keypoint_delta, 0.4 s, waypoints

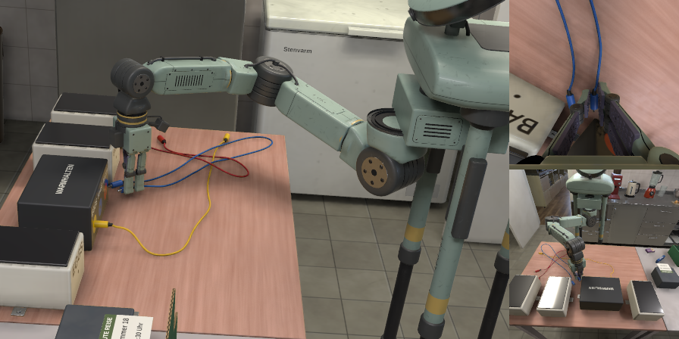R -202 829 1468, 0 100 0, 56 0 -83, 12. Base. Camera 857, 4 47 88, 100 -8 0

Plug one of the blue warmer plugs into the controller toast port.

R520456450509499494488499509 B500500500
